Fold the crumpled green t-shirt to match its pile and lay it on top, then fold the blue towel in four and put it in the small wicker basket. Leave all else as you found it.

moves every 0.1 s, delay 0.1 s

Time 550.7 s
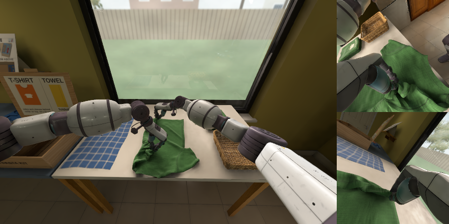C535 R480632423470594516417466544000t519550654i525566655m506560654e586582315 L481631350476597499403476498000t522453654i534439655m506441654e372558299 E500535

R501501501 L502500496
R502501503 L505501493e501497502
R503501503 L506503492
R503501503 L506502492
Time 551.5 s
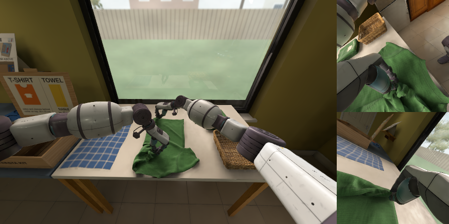C535 R481633425470594516417466544000t519550654i525566655m506560654e585583315 L484632345476597500403476498000t522453654i534439655m506441654e372558299 E500535

hold
hold
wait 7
R501504500 L501502502
R502506500 L502504503
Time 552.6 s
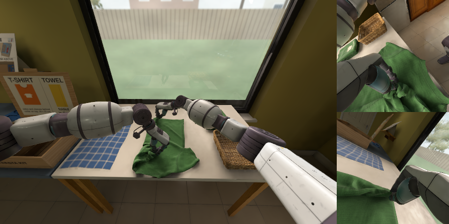C535 R482633425470594516417466544000t519550654i525566655m506560654e585583315 L484632345477597499403477498000t522453654i534439655m506441654e372558300 E500535

R502505500
hold
hold
hold
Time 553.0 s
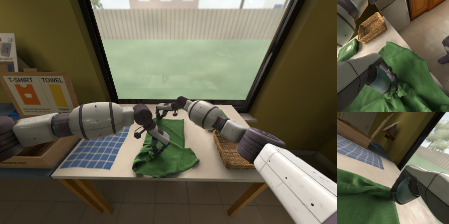C535 R482634425470594516417466544000t519550654i525566655m506560654e584584315 L485633346476597499403476498000t522453654i534439655m506441654e373558300 E500535

hold
L500500501
Rt505528489i503480492 Lt503472489
Rt504517493i503488495m500501498 Lt501483493i495508496m500499498
R500500500t503497498i503507500m500512500 Lt500501498i497493500m499486500
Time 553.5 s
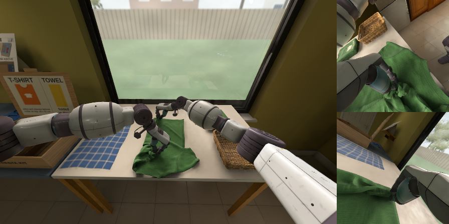C535 R482634425470594516417466544000t520549654i526566655m506560654e585584315 L485633346477597499403476498000t522453654i534439655m506441654e373558300 E500535

Rt502485499i503514500m500518501 Lt500513499i497481500m499480500
Rt501483500i502516501m500515500 Lt501516500i498481499m500484500
Rt500485501i502513500m500514501 Lt501514501i498483500m500487501
Rt500494500i501505499m500507500 Lt500505501i499494500m500494501
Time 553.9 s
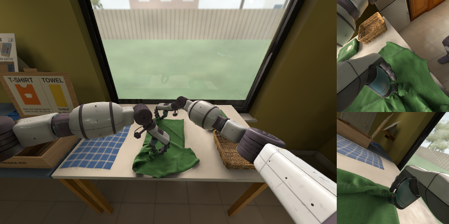C535 R482634425470594516417466544022t522536653i530580656m506577654e584584315 L485633346476597499403476498023t521464653i530421654m506422653e373558300 E500535

Rt500499500i500501499m500504501 Lm500497501
Rt500501500 Lt500499500
hold
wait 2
R504495500 L504494500
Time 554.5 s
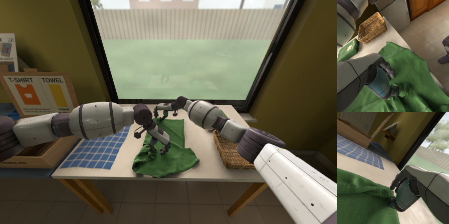C535 R482634425470594516417466544029t521534653i530583655m506582655e584584315 L485633346476597499403476498028t522466653i529417655m506417655e373558300 E500535

R510489500 L510486501500500498500
R518481500500499500500 L517479501500500496500
R524478499499498499500e518485499 L522475501500500495500e508493507
R529476499498498497500 L526474501500500494500e511493509
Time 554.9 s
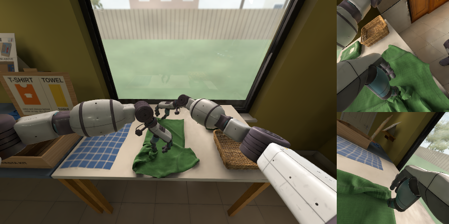C535 R488628425470594516416466543028t521534653i530583655m506582655e590580314 L490626346480598499402480498028t522466653i529417655m506417655e375556302 E500535

R530477499498497496500 L528477501500500494500e511496509
R532484499498497497500 L529484501500500494500e514500510
R532490499498496497500 L531490501500499495500
R534495500498496497500 L533497500500498497500
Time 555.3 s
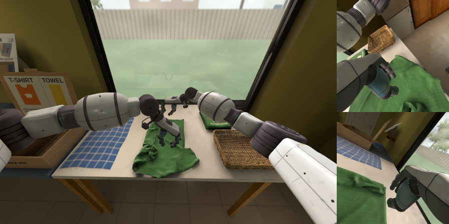C535 R501620424474596512413472541028t521534653i530583655m506582655e598574314 L503618347489599499401489498028t521466653i529417655m506417655e381556307 E500535

R535500499498495496500 L535500499501497498500
R537503499498495496500 L536501500501497498500e524502514
R535502499499495497500 L536502500500497498500e525502514
R530502499499496498500 L530503500500497498500e521503511
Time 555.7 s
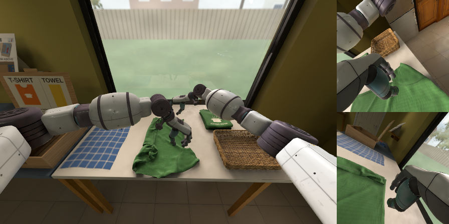C535 R517620423478597509409477535028t521534653i530583655m506582655e602573312 L518617347491600499401491494028t521466653i529417655m506417655e392557313 E500535

R522503499499497498500 L522503499
R511501500 L511501500501499499500
L503500500
hold
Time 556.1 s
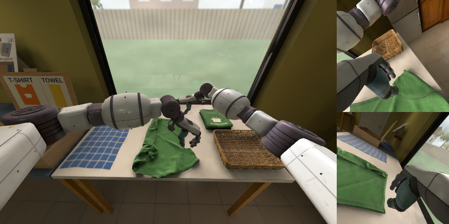C535 R525621423480598507408479531028t521534653i530583655m506582655e603573311 L526618346493600499401493491028t521466653i529417655m506417655e396558315 E500535

hold
L487500499500501499500t500502500i500498500m500498500
L473499499t500504500i500496500m500496500
L457499498500502498500e463500479
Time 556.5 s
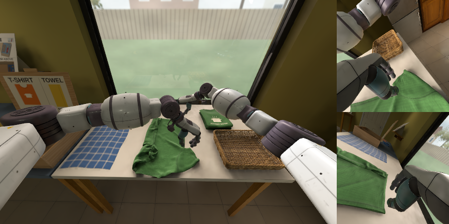C535 R524621423480598507407479532028t521534653i530583655m506582655e603573311 L522618346494600500401494492030t521467653i529417655m506417655e390558312 E500535

L448499496500503497500e456499473
L447499496500502497500e455500469
L450499496500502497500e460502469
L455499497500503498500e465501471
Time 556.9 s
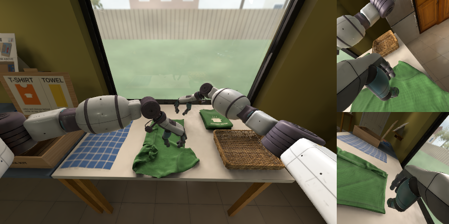C535 R525621423480598507407479531028t521534653i530583655m506582655e604573312 L502618345498600501400498495036t521470653i529414655m506414655e372558299 E500535

L458502496499503498500e470501473
L460504496499503497500e470501471
L461508495499503496500
L470513495499502496500
